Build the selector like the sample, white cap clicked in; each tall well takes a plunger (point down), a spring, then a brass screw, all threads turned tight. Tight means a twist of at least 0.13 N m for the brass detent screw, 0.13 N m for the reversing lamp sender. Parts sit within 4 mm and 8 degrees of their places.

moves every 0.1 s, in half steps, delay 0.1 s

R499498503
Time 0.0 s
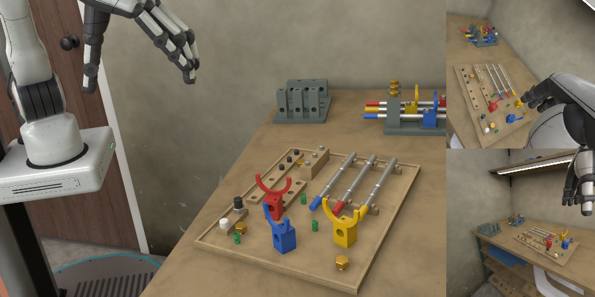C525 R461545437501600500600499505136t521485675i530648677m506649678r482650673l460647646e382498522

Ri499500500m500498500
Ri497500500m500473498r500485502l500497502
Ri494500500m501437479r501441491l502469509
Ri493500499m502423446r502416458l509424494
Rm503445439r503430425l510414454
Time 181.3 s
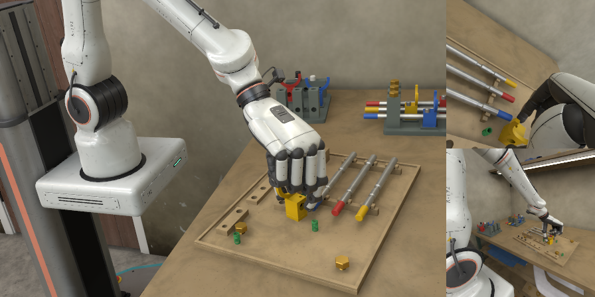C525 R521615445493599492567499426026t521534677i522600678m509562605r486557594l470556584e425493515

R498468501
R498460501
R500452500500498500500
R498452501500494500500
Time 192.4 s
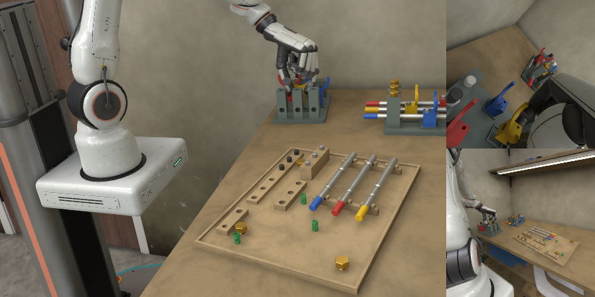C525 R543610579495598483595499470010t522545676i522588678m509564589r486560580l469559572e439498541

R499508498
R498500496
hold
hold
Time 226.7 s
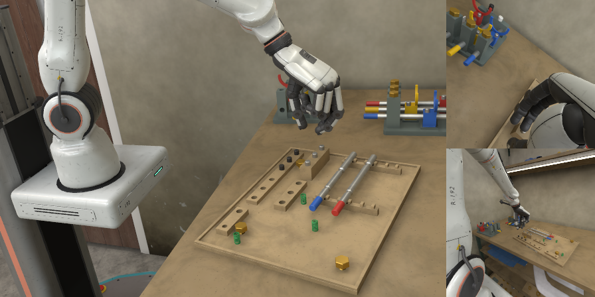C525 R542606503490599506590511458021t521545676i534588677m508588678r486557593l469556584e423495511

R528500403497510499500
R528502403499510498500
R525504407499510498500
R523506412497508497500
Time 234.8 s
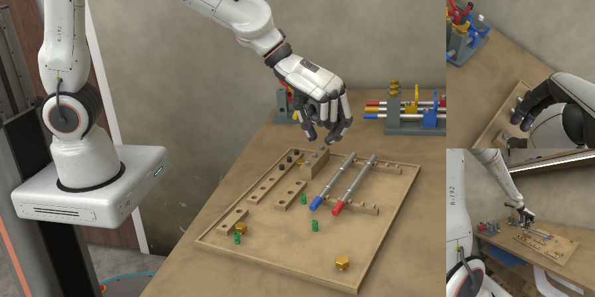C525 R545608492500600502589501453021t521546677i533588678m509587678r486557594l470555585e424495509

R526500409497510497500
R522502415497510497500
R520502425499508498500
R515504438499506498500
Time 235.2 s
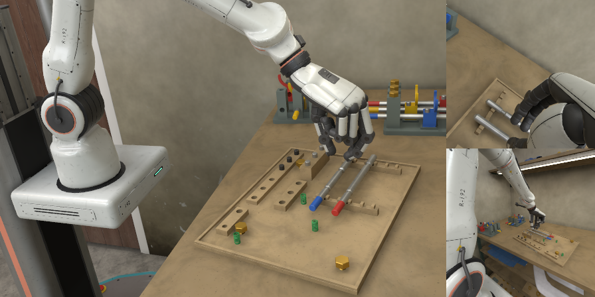C525 R551609472500600501585501447021t521546677i533588678m509587678r486557594l470555585e431498505

R512508450497506499500
R509512467
R505514482
R499508494
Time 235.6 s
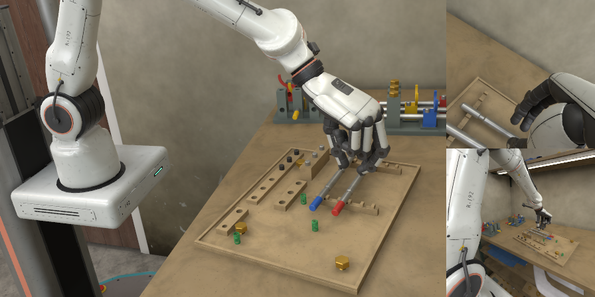C525 R554611463500600501583501445021t521546677i533588678m509587678r486557594l470555585e435499502

hold
hold
hold
hold
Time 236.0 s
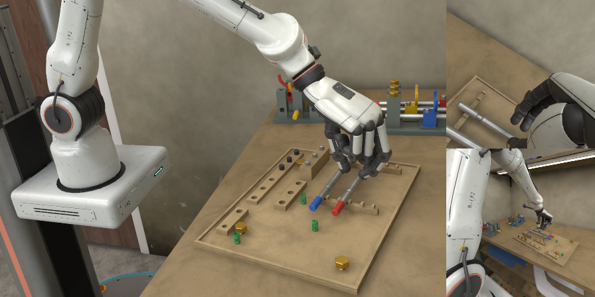C525 R554612462500600500583500445021t521546677i533588678m509587678r486557594l470555585e436500502

hold
R498500501
hold
hold
hold
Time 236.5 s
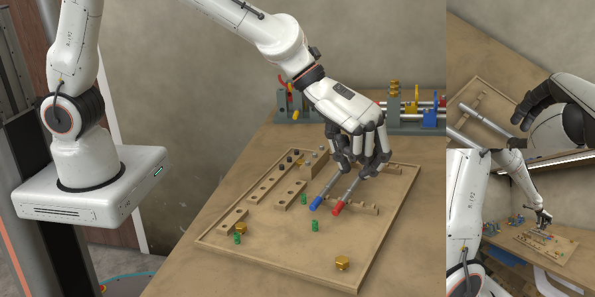C525 R554612462500600500583500445021t521546677i533588678m509587678r486557594l470555585e436500502

R496508502
R497518503
R499524503499500498500
R498522501
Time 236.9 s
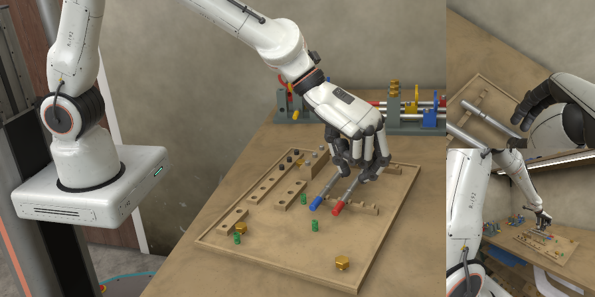C525 R554616463501600500583499445021t521546677i533588678m509587678r486557594l470555585e437500502

R498516501
R497512499
R497506499
hold
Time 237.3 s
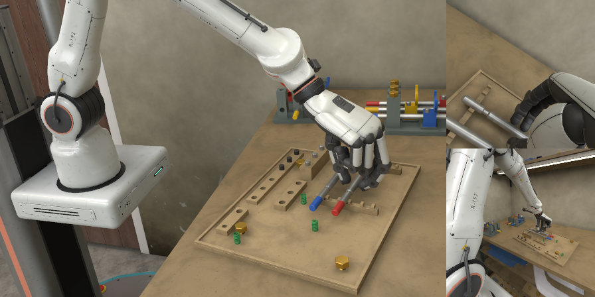C525 R554619463501600500583499445021t521546677i533588678m509587678r486557594l470555585e439501501

hold
Rt500504500i500497500m500498500
Rt500506500i500495500m500496500
Ri500495500m500496500
Rt500505500i500495500m500496500
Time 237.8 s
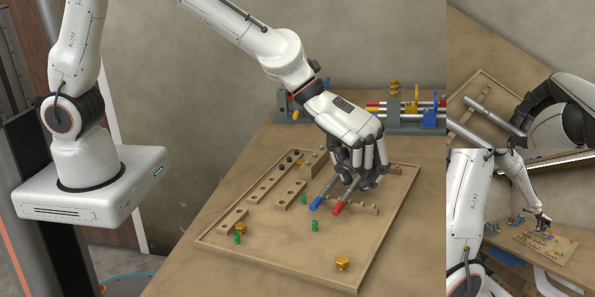C525 R554619463501600500583499445012t522551677i534584678m509584678r486557594l470555585e438501501

Rt500502500i500500499m500501500
Rt501515495i499493497m500494497r500500498l501501498
Rt503530488i497486495m499487494r500500496l501500496
Rt505540481i496479492m499480490r500500496l501501496
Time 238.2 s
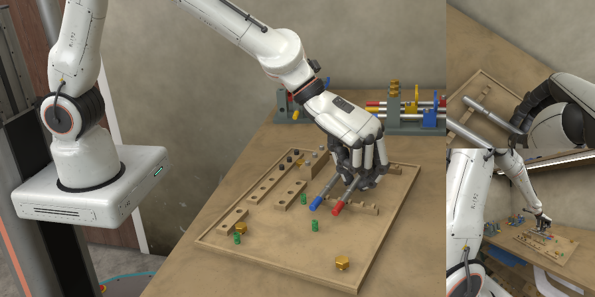C525 R554619463501600500583499445008t522554676i534583678m509584677r486557592l470556583e438501501

Rr500500496l501501496
Ri497479492r500500496l501501496
Rr500500496
Rt504537483r500501496l500501497
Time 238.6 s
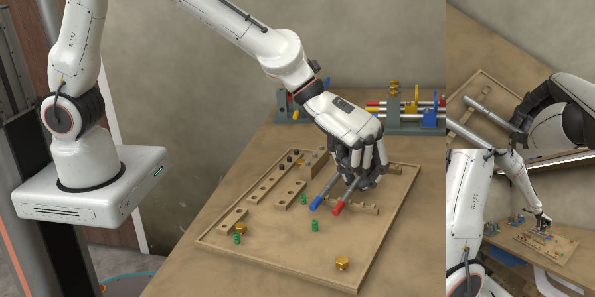C525 R554619463501600500583499445007t522555676i535583678m510583677r486557587l470557578e438501501

Rr500501496l500501497
hold
Rr499501496l500501497
hold
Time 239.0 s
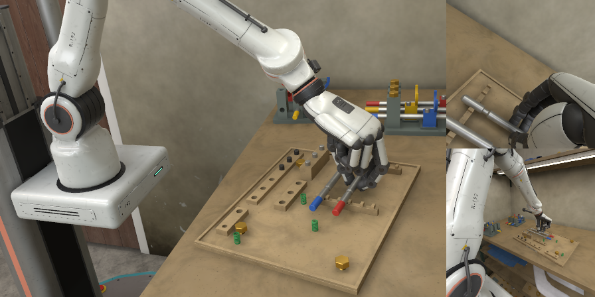C525 R554619463501600500583499445007t522555676i535583678m510583677r486558582l470558574e438501501

hold
R498484501r500502499l500501499
R498470501
R494458507
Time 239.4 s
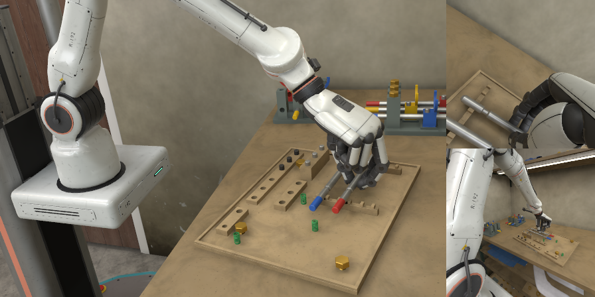C525 R554617463501600500583499445007t522555676i535582678m510584677r486560580l469560573e437500502

R491456518500498500500r499502499
R480462538499496498500
R470474558499494498500
R460480576499492498500
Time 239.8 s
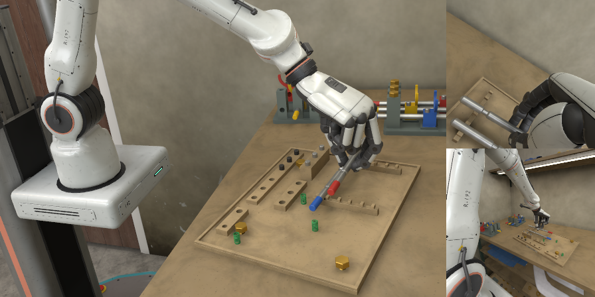C525 R550609471503600499585497447007t522555676i535582678m510584677r485561579l469560572e429497505

R456486586499490498500
R452492593499488498500
R452494597499488498500
R451496598499490498500
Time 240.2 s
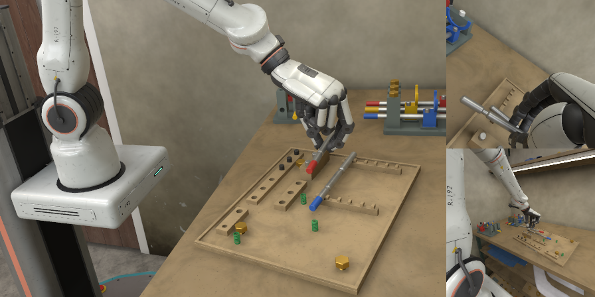C525 R541607491505600498589494454007t522555676i535582678m510584677r485561579l469560572e416493511

R450498600501490497500
R451500598502488499500
R452502597500488500500t505537482m498480490
R451506598502488499500
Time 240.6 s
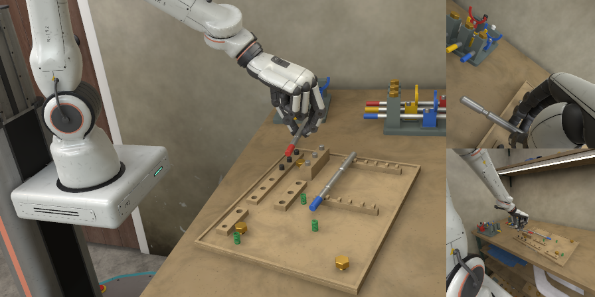C525 R530607512508600496592491461007t522555676i535582678m510584677r485561579l469560572e405492512

R451508595502488499500
R456510586502490499500
R462514575502492499500
R470524558502492499500
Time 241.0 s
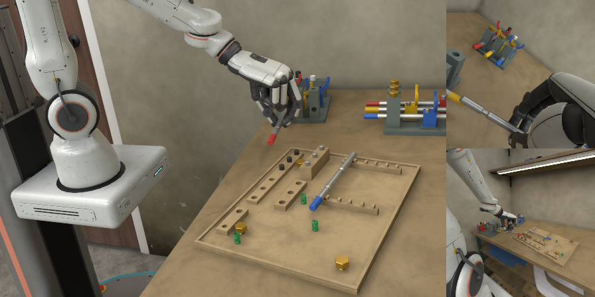C525 R521609531511599497594489468007t522554676i535582678m510583677r485561579l469560572e399492511

R480530542
R489532523
R494528507501498502500
R497518499
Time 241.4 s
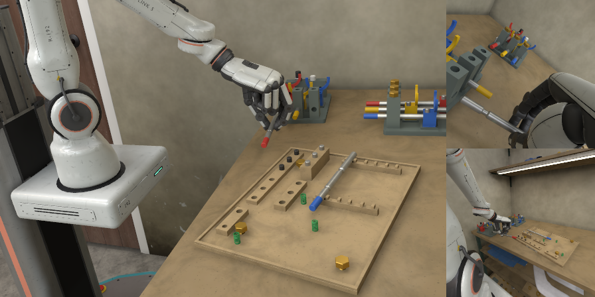C525 R518616537511599497595489470007t522554676i535582678m510583677r485561579l469560572e403492513

hold
hold
hold
Rt506537483m497480490
hold
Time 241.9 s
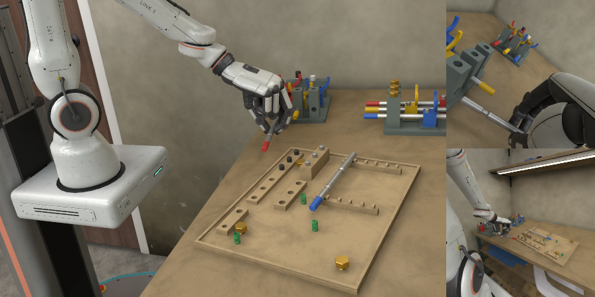C525 R518617537511599497595489470007t522554676i535582678m510583677r485561579l469560572e404492513

R499498498
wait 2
R499496498
hold
R499496498502500499500i495479491
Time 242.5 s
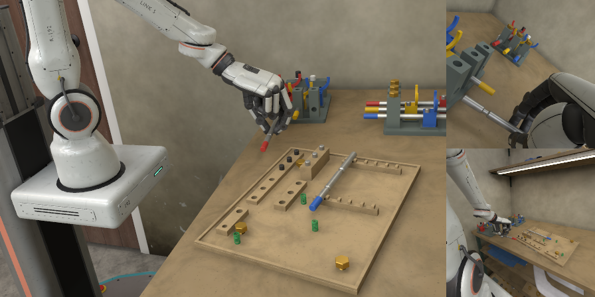C525 R518617537511599497595489471007t522554676i535582678m509583677r485561579l469560572e404492513

R502496499504500498500
R503496501504500498500
R505496506
R505498511502500499500
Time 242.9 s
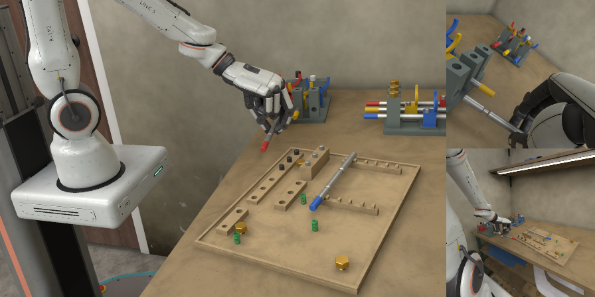C525 R519617538511599499595489470007t522554676i534582678m509583677r485561579l469560572e404492513

R504498514
R501498513
R501496511
R502496508
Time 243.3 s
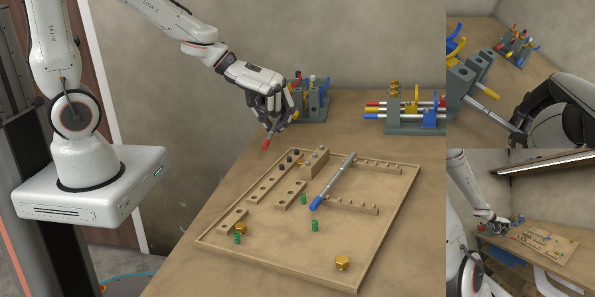C525 R520617541511599499595489470007t522554676i534582678m509583677r485561579l469560572e406492514

hold
hold
hold
R502498510502498499500
R506498522
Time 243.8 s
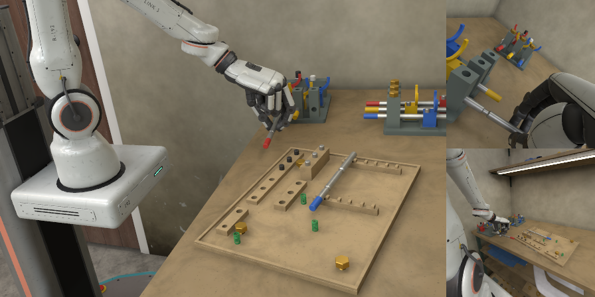C525 R520617542511599500595489471007t522554676i534582678m509583677r485561579l469560572e406492514

R506496528
R507496530
R509496529
R507498530
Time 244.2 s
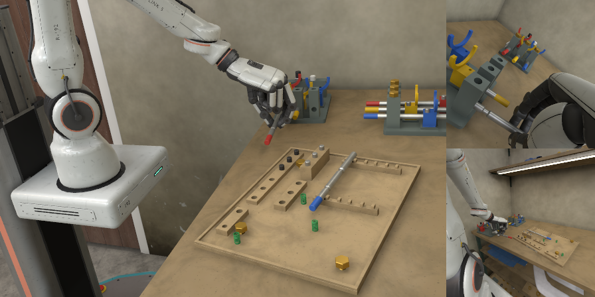C525 R522617548512599500595489471007t522554676i534582678m509583677r485561579l469560572e410493516

R507498530503500501500
R507496530
R509496529
R508496527
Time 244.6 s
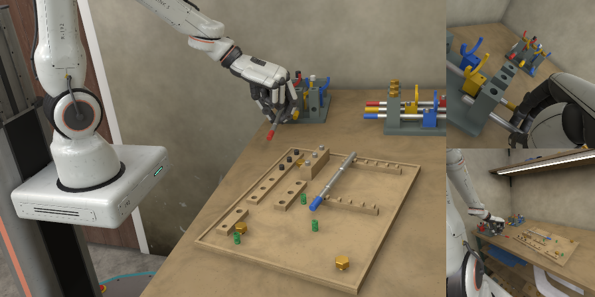C525 R524617555511599501595490471007t522554676i534582678m509583677r485561579l469560572e414493519

R505498526
R505496520
R502496510
hold
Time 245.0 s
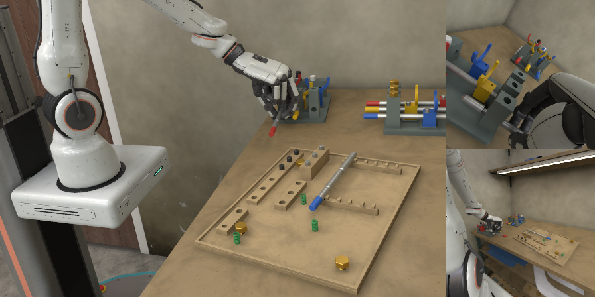C525 R526617561511599501595490471007t522554676i534582678m509583677r485561579l469560572e416494521

hold
R499498498t504529489i497484494m499486494
Rt501510497i499494498m500495498
Rt500499500i500501500m500501500
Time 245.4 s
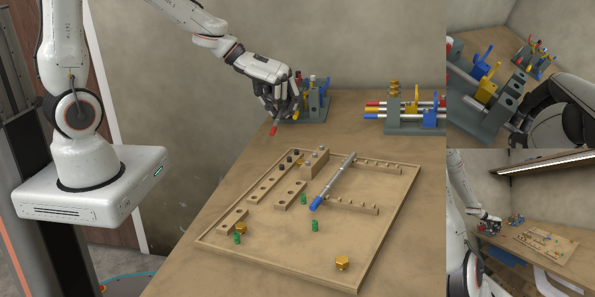C525 R526617561511599501595490471008t522553676i534582678m509583677r485561579l469560572e416494521

Ri500502500
Rt500499500i500502500m500502500
Rt500499500i500502500m500502500
R497498499t500497500i500503500m500503500
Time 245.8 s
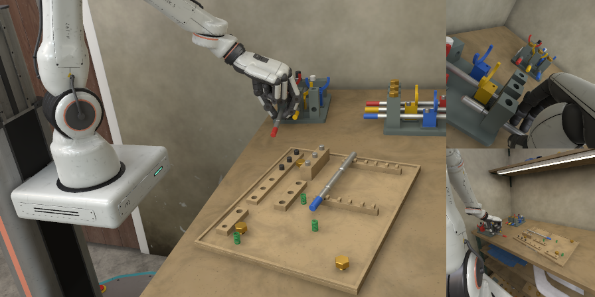C525 R526617561511599501595490471013t522551676i534585678m509586678r485561579l469560572e416494521

Rt500497499
Rt500496500i500501500m500501500r500498503l501498503
Rm500499500r501496505l500498504
Rm500499500r501497509l500497508
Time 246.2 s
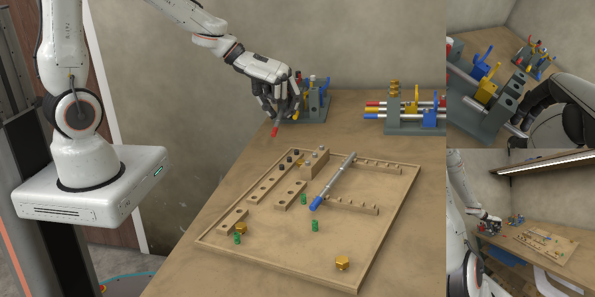C525 R526617561511599501595490471019t522547676i534587678m509587678r486559582l469558575e416494521

Rr501499506l500499505
Rt500499500r500500504l501500504
Rr499500503l501500502
Rr499500503l501500502
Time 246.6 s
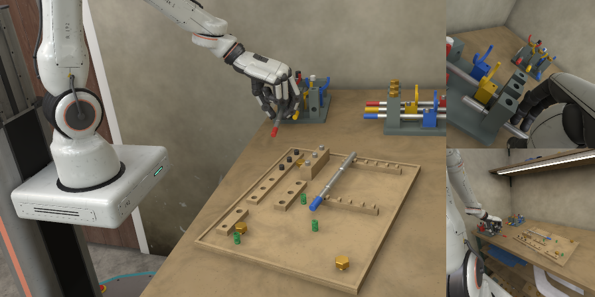C525 R526617561511599501595490471020t521546676i534587678m509587678r486557589l469557581e416494521

R498498496r500500503l500500502
R495490485r500500503l500500502
R490484469
R486480456l501499501
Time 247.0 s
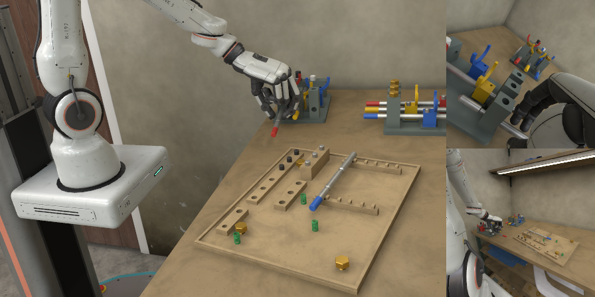C525 R525615558511599501595490471020t521546676i534587678m509587678r486557593l469557583e413493519

R484480446501500502500l501499501
R482478438500500504500
R481480431
R481484436501502502500m500501500
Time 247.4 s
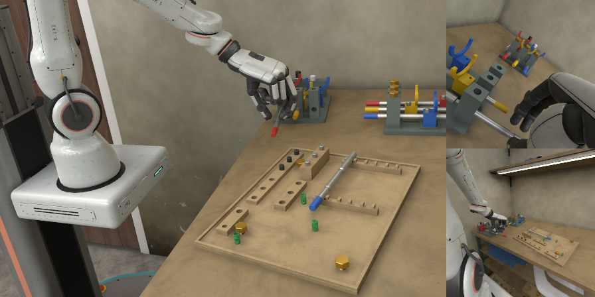C525 R521611545509600501595492471020t521546676i534587678m509587678r486557593l470556584e404492513

R484492446501502502500
R489504461
R493512479
R496512491
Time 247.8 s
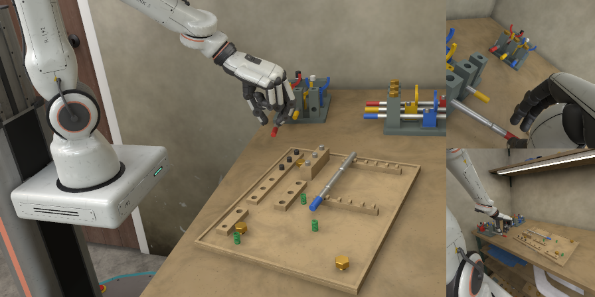C525 R519612536508600502595493471020t521546676i534587678m509588678r486557593l470556584e399492511

hold
hold
hold
R501510497
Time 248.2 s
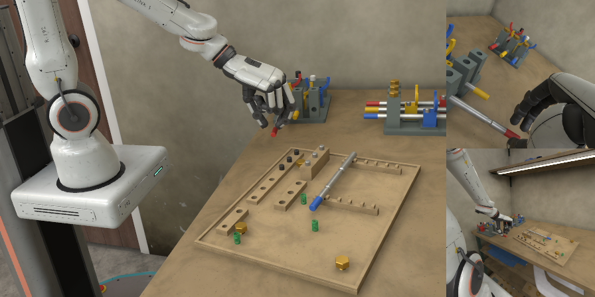C525 R519612536508600502595492471020t521546676i534587678m509588678r486557593l470556584e400492511

R503524497500498500500
R501528497
R500522500500498500500
R499510498
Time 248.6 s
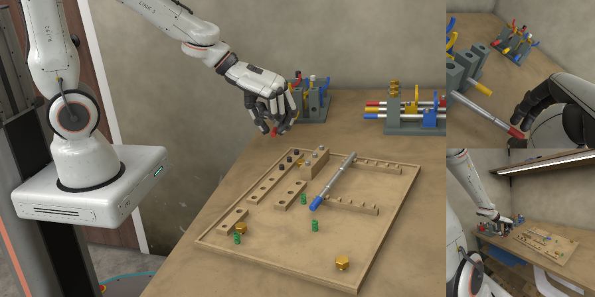C525 R519618536508600502596493472020t521546676i534587678m509588678r486557593l470556584e404492513

hold
R497498499500500500500
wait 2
Rt500502500i500497500m500498500
Rt500504500i500495500m500495500
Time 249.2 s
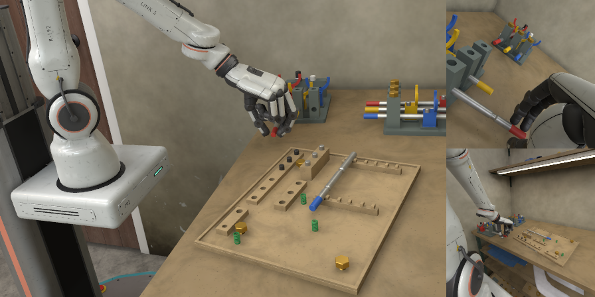C525 R519618536508600501596493472020t521546676i534587678m509588678r486557593l470556584e404492513

R501498497i500495500
Rt500504500i500494500m500495500
Rt500504500i500494500m500495500
Rt500499500i499499500m500495500
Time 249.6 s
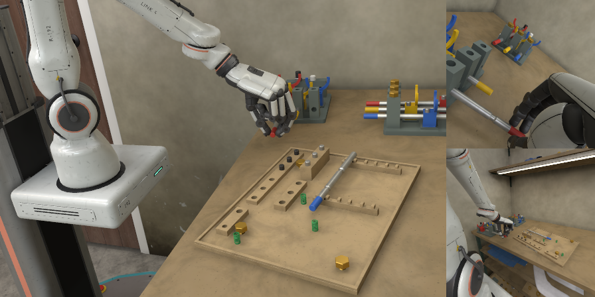C525 R519618535508600501596493472011t522549677i534582679m509582678r486557593l470556584e404492513

R497500499t500503499i499498499m500499499
Rt501510497i499495498m500498498r500500497l500500498
Rt501516495i499493497m500496497r500500496l501500496
Rt501516495i498492497m500495497r500500496l501501496
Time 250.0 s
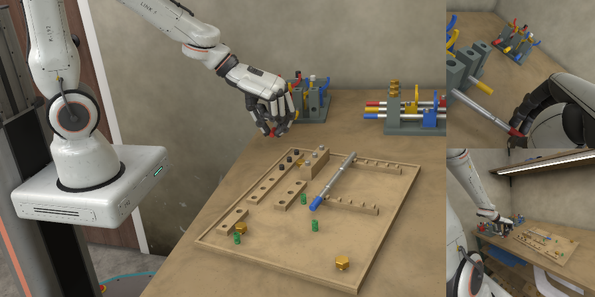C525 R519618535508600501596493472010t522550676i534581678m509581678r486557592l470556583e404492513

Rm500494497r500500496l501501496
Rr500500496l501501497
Rm499494498r500501496l501501497
Rr500501496l500501497
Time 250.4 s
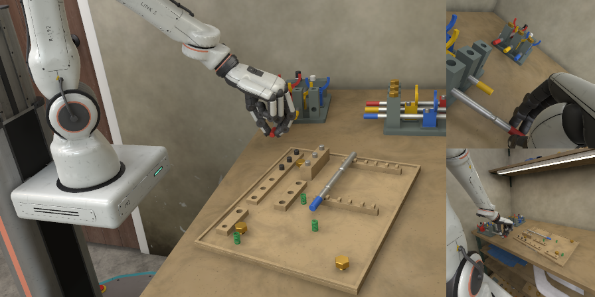C525 R519618535508600501596493472009t522551676i534581678m509581677r486557587l470557578e404492513

hold
Rr500501496l500501497
R499498498
Rr499501497l500501497
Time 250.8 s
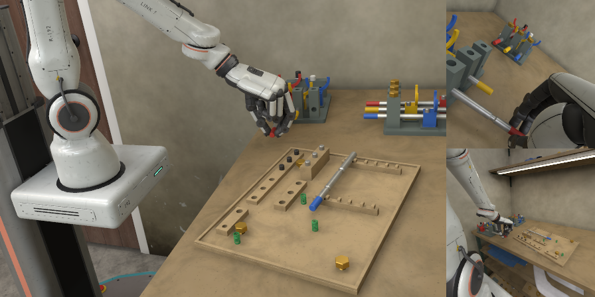C525 R519618535508600501596493472009t521551676i533581678m509581678r486558582l470558575e404492513

hold
Rr499502498
hold
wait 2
R499496503498502501500
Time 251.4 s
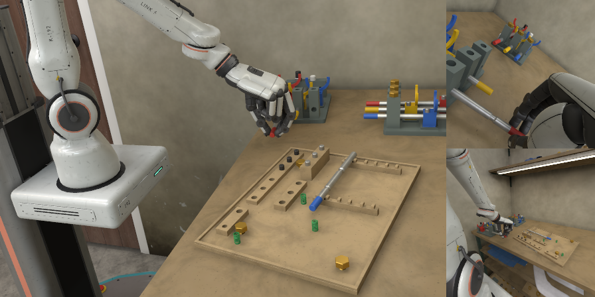C525 R519618535508600501596493472009t521551676i533581678m509581678r485560580l469559572e404492513

R502492508495504503500
R505494520
R508496527
R508498532
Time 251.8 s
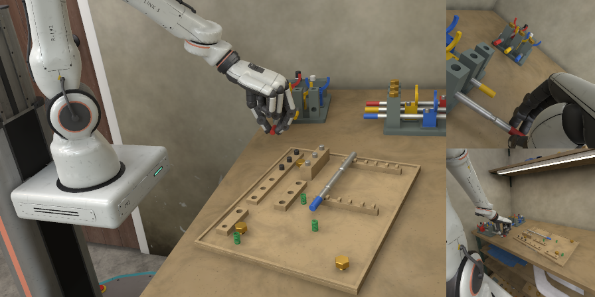C525 R520617539507600499595493470009t521551676i533580678m509581678r485560580l469559572e407492514

R508498532
R508498532
R510498531
R510498531
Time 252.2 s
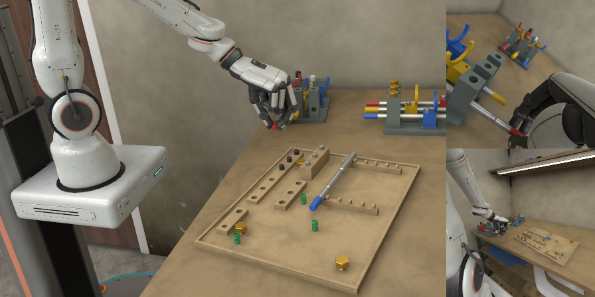C525 R522617547507600498595493471009t521551676i533580678m509581678r485560580l469559572e411493516

R509498529
R505500526
R504500518
R502498510
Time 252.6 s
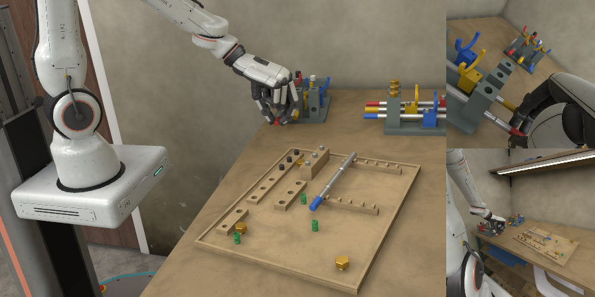C525 R524617552507600498595493470009t521551676i533580678m509581678r485560580l469559572e414493519

hold
hold
R499500498
hold
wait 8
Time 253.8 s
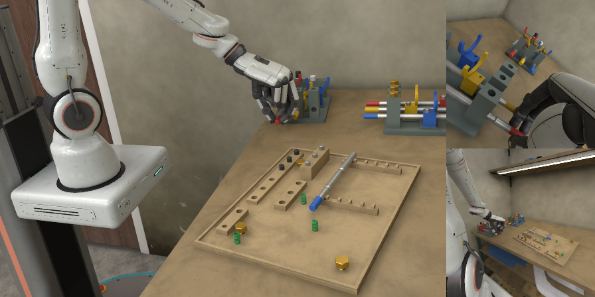C525 R524617553507600499595493471009t521551676i533580678m509581678r485560580l469559572e414493519

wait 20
R500500509501500497500
R500500520t502514496i499493498m500493497r500501499
R503500525
R506502523
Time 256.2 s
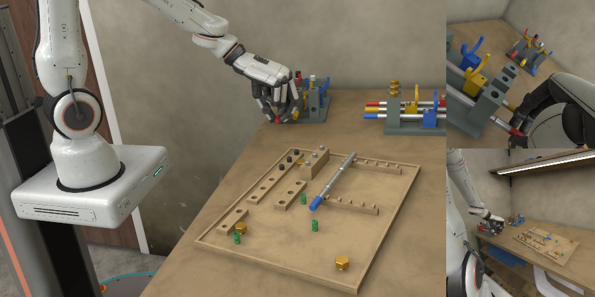C525 R524617556508600499595492470009t521551676i534581678m509581678r486560579l469559572e415494520

R506502523
R505502520
R505500515
hold
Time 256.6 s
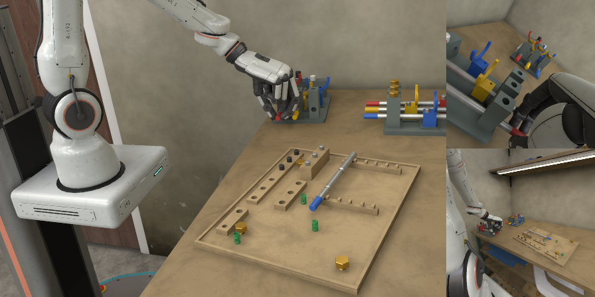C525 R526617560508600499595492470009t520551676i534580678m509581678r486561579l469559572e417494522

hold
hold
Rt505514496
hold
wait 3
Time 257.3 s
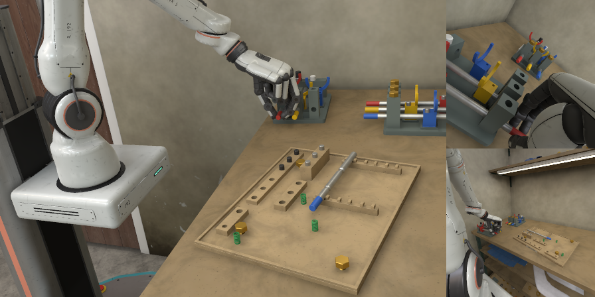C525 R526617561508600499595492471009t521550676i534581678m509581678r486561579l469559572e417494522

hold
hold
hold
hold
hold
hold
hold
hold
hold
hold
Rt506514496
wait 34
Rt503515496
hold
hold
hold
hold
hold
hold
hold
hold
hold
hold
hold
Rt502509497i499496498m499496498
Rt500501500i500499500m500499500
Rt500499500i500501500m500501500
Rt500499500i500501500m500502500
Rt500498500i500502500m500502500
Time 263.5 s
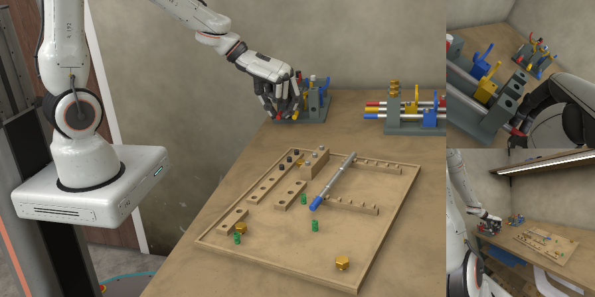C525 R526617561508600499595492471012t521548677i534582678m509582678r486561579l469559572e417494522

Rt500498500i500503500m500503500
Rt500497500i500504500m500504500
Rt500498500m500505500
Ri500501500
hold
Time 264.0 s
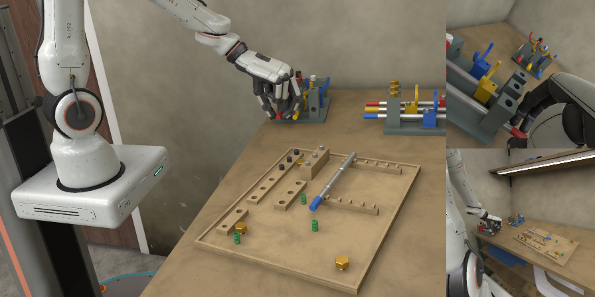C525 R526617561508600499595492471019t521546677i534586678m509585677r486561579l469559572e417494522

Rm501503501
Rr501500500l499500500
hold
Rt500501500m500502501
hold
Rr499500500l501500500
Rm500501501
hold
hold
Rm500500501
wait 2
Rm500499500
